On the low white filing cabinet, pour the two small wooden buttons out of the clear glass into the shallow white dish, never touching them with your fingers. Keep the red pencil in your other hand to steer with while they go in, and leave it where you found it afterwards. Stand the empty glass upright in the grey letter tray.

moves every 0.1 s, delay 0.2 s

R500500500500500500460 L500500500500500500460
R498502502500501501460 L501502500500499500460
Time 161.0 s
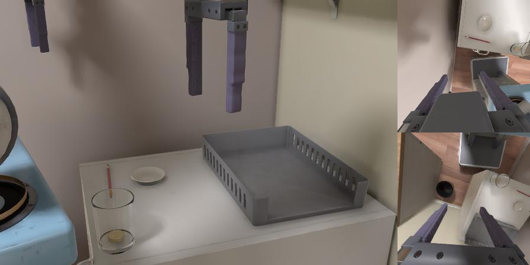C521 R505541385500600500447500585080e447450349 L411541491500600500553500415080e393449425

R495504504500502502477 L504506500500496500460
R490510509499505504500 L508514499499492500500
R483517515498508507500 L514524499499486500500
R476524521497511510500 L519532499498482501500
R471529526497513513500 L523538499498478501500
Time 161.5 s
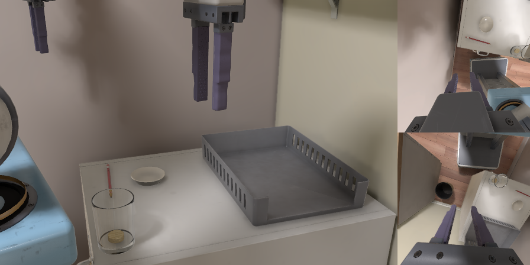C521 R504542386498600500449499586036e448450350 L412543491500600500555500417028e394449426

R468532529497514514500 L524541499498476501500
R467533530497515515500 L525542499498475500500
R466533531497515515500 L525543499498475500500
R466533531497516515500 L525542499498475500500
R466533531497516515500 L525543499498475501500
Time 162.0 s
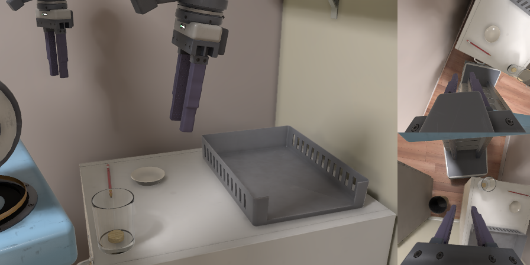C521 R493554397480598497466496594036e457452358 L421558490499600497578499438028e398450437

R467533531497516515500 L525543499498475501500
R467533531497515515500 L525543499498476501500
R468533530497515515500 L525543499499476500500
R469534529497516515500 L524544499499475500500
R471534528497516515500 L523545499498475500500
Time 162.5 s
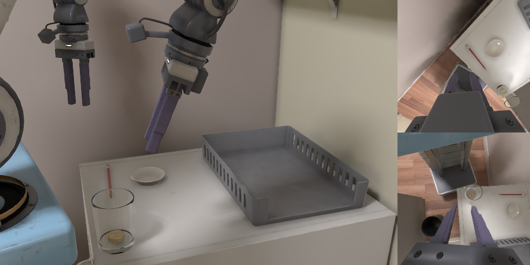C521 R480567409461592499488495599036e466457370 L431575490499600494594499467028e408455451

R472535527496516515500 L522546499498475501500
R474535525497515515500 L521547499498475501500
R477535523497515514500 L519549499498476501500
R480533520497514513500 L516550499498477500500
R485527516498512511500 L512545500499480500500
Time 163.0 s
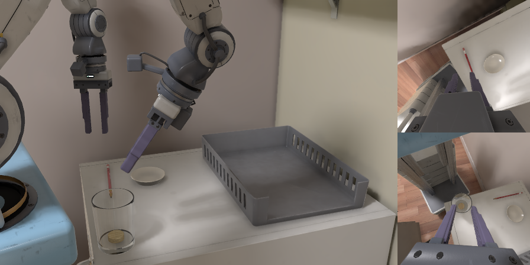C521 R469580420443582505509500600036e475467383 L440593489501600491600499500028e419464464

R488520511498509508500 L507535499499485500500
R493512507499506505500 L504522499500490500500
L502511500
hold
hold
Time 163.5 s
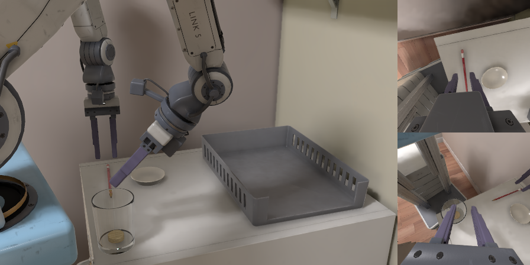C521 R463589425435575511522505597036e482477392 L444608489502599490597500523028e427475474

hold
R500501500 L500501500
R498506501 L500505500
R495514501 L500511500
R492524502 L501520500
R491532503 L501528500
R491533502 L501528500
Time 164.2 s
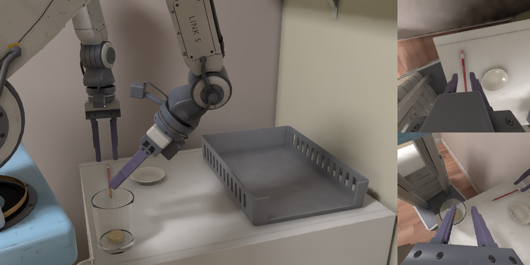C521 R463591426434574512523505597036e483478393 L444610489502599490597500524028e428477475

R494528502 L500523500
R496518501 L500514500
hold
hold
hold
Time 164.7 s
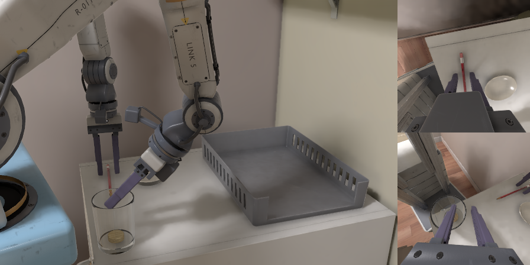C521 R460602427434574512523505597036e485486399 L444619489502599490597500523028e432484480

hold
R500500499500500500464 L500500500500500500471
hold
hold
hold
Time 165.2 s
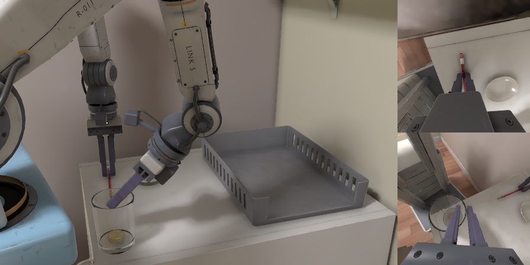C521 R460603427434574512523505597011e485487399 L444619489502599490597500524006e432485480

R500500500
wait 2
R500492500502500499500 L499495500
R500484501505500497500 L499489500500499500500
R501473509511500494500 L499477500500497500500
R503468519516500491500 L499467500501495501500
R506469535519500489500 L497463501502491502500
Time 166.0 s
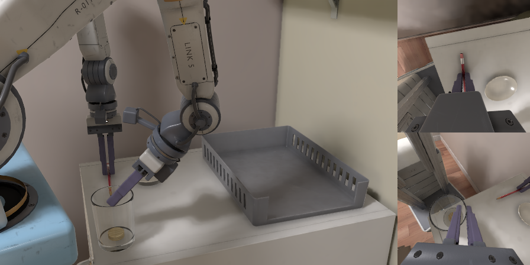C521 R460601427436575514523501597011e485485398 L444618489503599490597500524006e432484479

R508475547521499488500 L494466502502486503500
R509482557522499487500 L492474502503482503500
R511487563523500487500 L491483503503480503500
R511491566523500487500 L490491503504480503500
R512493567523500487500 L489496503504480503500
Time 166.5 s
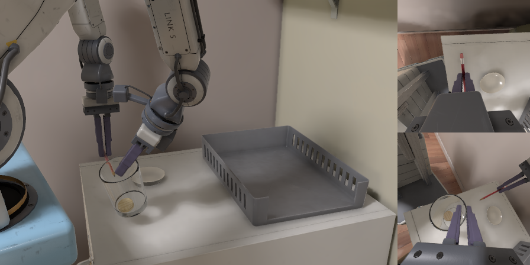C521 R462591442447578534520472594011e478476394 L443605490501600493592502539006e427474473

R512495568523500487500 L489498503504479503500
R511496568524500486500 L489499503503479503500
R512498566524500486500 L489500503503479503500
R511499565524500486500 L489501503504479503500
R511501562524500486500 L488501503504480503500
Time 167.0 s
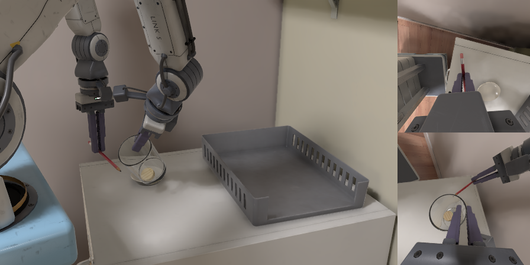C521 R467589468461571558512442580011e474479400 L438604491499600498578503563006e425471471

R510503559524500486500 L488501502504479503500
R509506553524500486500 L488501502504479503500
R508508547524501486500 L489502502504479503500
R505512536523500487500 L490502503503481503500
R503515526522500487500 L491502502503483503500
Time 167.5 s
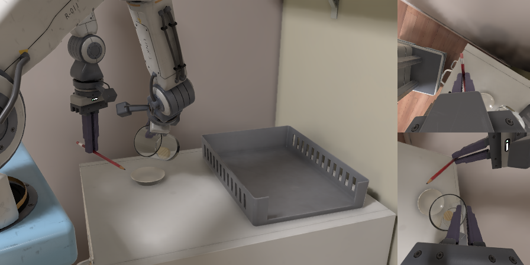C521 R471591491473556578499418558011e473489409 L434604492495600502558501582006e424471471

R503515516518500489500 L493501502502486503500
R502511509514501492500 L495501501502490502500
R501506505509501495500
L498500500
hold
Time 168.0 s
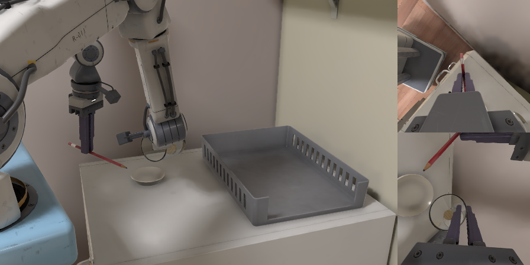C521 R472596500480539590486408536011e473503416 L431605493490599504540500592006e424472471

hold
hold
R500499499503500498500 L505502497
R499500497505500497500 L511505495
R498500495509500495500 L520508492
R496500494512500493500 L525511490
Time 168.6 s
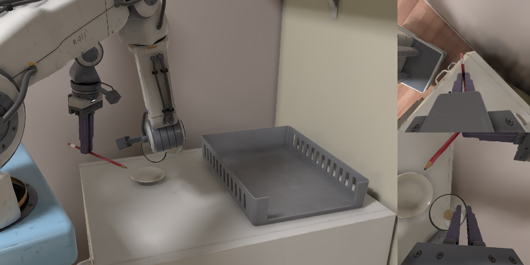C521 R472596500481536591485407533011e473505417 L431605493490599504539500592006e425472471

R496500493514500492500 L526510490
R496500492514500492500 L522509491
R496500492513499492500 L515506493
R496499493512499493500
R497499495511500494500
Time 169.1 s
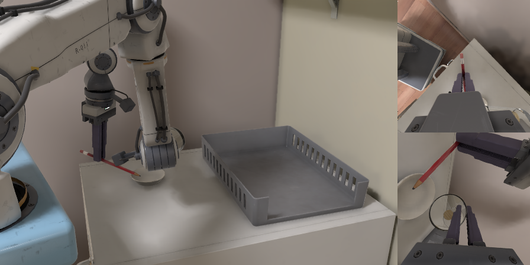C521 R471597498484523596476405519011e473511419 L440609489490599504539500592006e432475470

R498499495510500495500
R497498496509500495500 L500500500
R497498496508500495500
R498498496507500496500
R498499497506500496500
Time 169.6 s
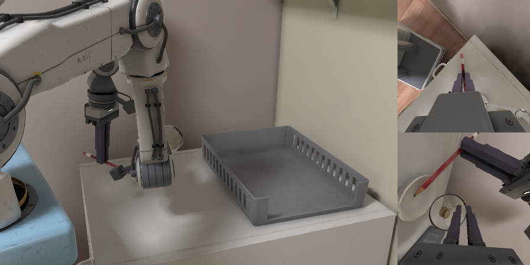C521 R470597496484512598469405506011e474517420 L441610488490599504539500592006e433476470

R499499497
hold
hold
hold
hold
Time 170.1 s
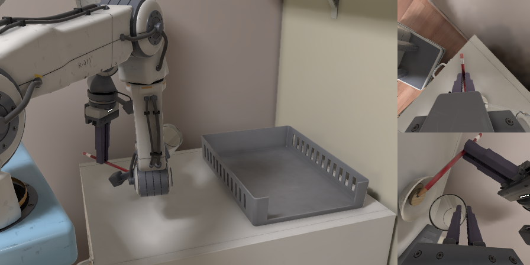C521 R469597495485507599465406501011e474520421 L441610488490599504539500592006e433476470

R500495501500501502500 L497498501
R500490501498502504500 L494497502
R501481503495504508500 L488494505
R502473504492506512500 L482492507499502500500
R503467505490507516500 L478489509499505499500
R504463505489508518500 L478488509498509499500
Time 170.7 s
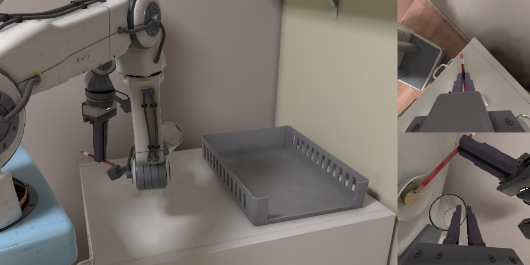C521 R469594495487510599471405505011e473517420 L439609489490599504539500592006e432475470

R508464504489509519500 L485489507498512498500
R512466502488509519500 L494492504498514498500
R518471500488509519500 L501494501498515498500
R523475498488509519500 L506496499497516498500
R529480495488509519500 L508498498497516498500
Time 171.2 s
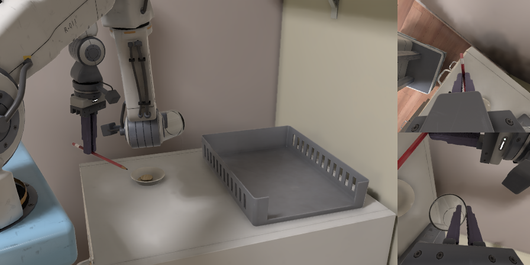C521 R472581497494523597497403523011e468498416 L433605492493600503551501586006e425472471

R534484493488509519500 L509498498497516497500
R539487492488509520500 L509499498497516497500
R543490491488509520500 L509499498497516497500
R546493490488510520500 L509499498497516497500
R548495488488510519500 L509499497497516497500
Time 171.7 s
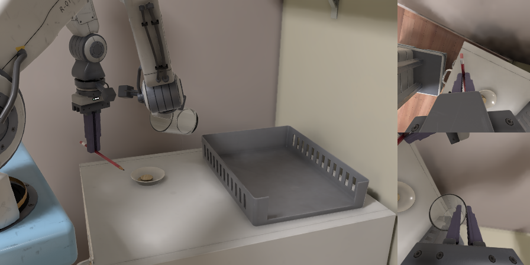C521 R484575495496539592526411538011e471485407 L436604491496600500568502573006e424471471

R550498487488510519500 L509499497497517498500
R553500486488510520500 L509500497497516498500
R554502485488510520500 L509500497497516498500
R555504485487510520500 L509501497497516497500
R554506485487510520500 L509502497497516497500
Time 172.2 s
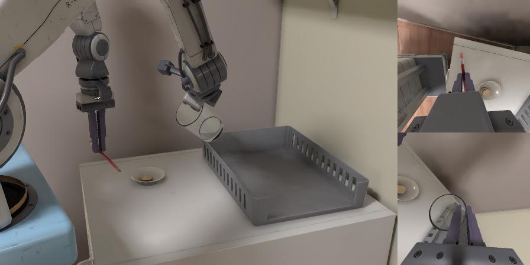C521 R502574490495552585554430547011e479482400 L440604491499600497582503556006e425471471

R553508485487510520500 L509504498497516497500
R551511485487510520500 L508508498497516497500
R549514485487510520500 L507512498498516497500
R546518486487510520500 L506521498498514498500
R542522487487510520500 L504529498498512498500
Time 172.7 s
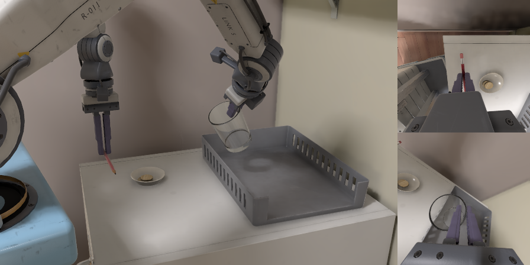C521 R523577484489564576575456549011e490488396 L443605490502600492593501537006e426473472

R535530490487510520500 L503532499499509499500
R527537492487510520500 L501531500499506499500
R518544495488510519500 L500524500
R512546498490509517500 L500517500
R506540499492507513500
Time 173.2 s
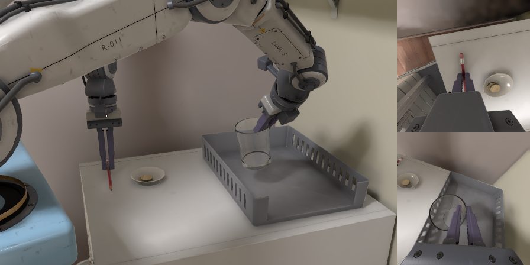C521 R537588480479572566589487543011e501504396 L444616489502599490597500524006e431481478

R503530499
R501517499497502505500
hold
hold
hold
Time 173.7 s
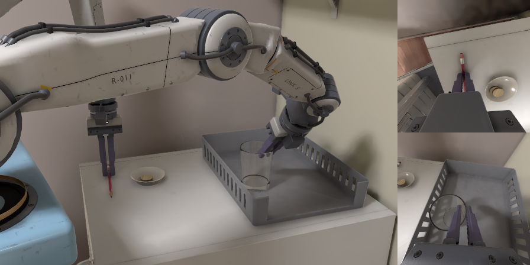C521 R539601480473574561593503537011e505523398 L444619489503599490597500524006e432485480

R500499500
hold
hold
R500500500500500500525 L500500500500500500522
hold
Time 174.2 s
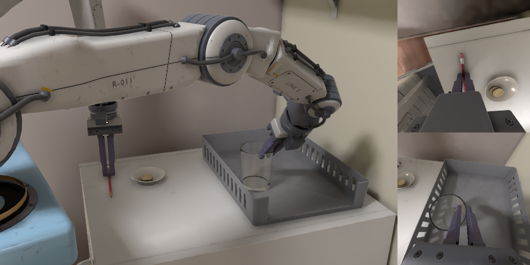C521 R539602480472574561593504537011e505525398 L444619489503599490597500524006e432485480

hold
hold
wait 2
R500499500 L500499500
R501494498 L500494500
R502485495 L500488500
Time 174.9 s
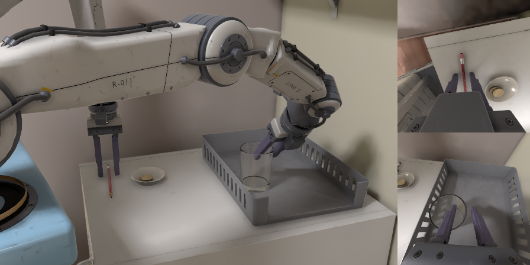C521 R539602480472574561593504537036e505525398 L444619489502599490597500524028e432485480

R504471489 L500475500
R507458482 L500463500
R510450475 L499454500
R512450470 L499452500
R511459472 L499460500
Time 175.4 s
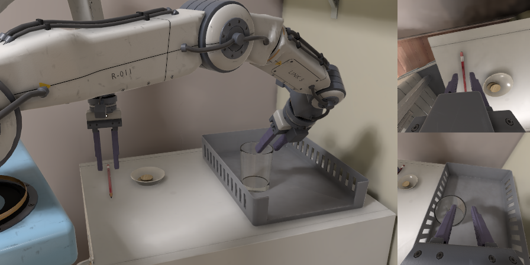C521 R540595477472574561593504537036e505518396 L444613489503599490597500524028e430480477

R509470478 L500470499
R505483486 L500483500
L500491500
hold
hold
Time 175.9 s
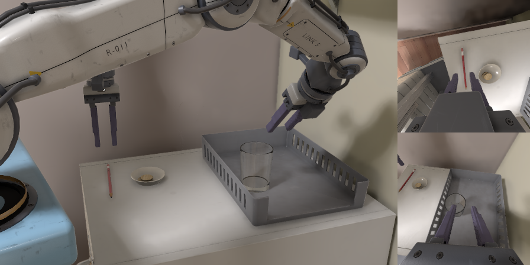C521 R544580468472574561593504537036e506505390 L444599489503599490597500524028e424470469

hold
hold
hold
hold
hold
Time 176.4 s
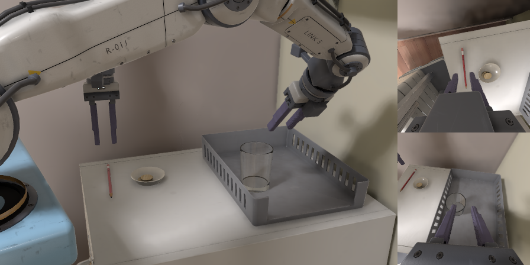C521 R544579467472574561593504537036e506505389 L444598489502599490597500524028e424469468

hold
hold
hold
hold
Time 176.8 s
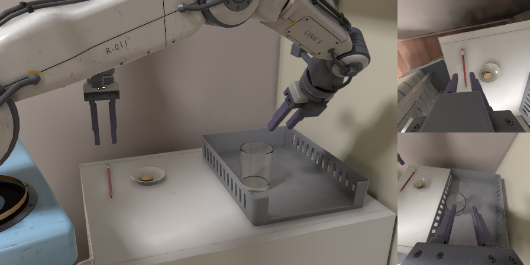C521 R544579467472574561593504537036e506505390 L444598489502599490597500524028e424469468

hold
hold
hold
hold
hold
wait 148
done
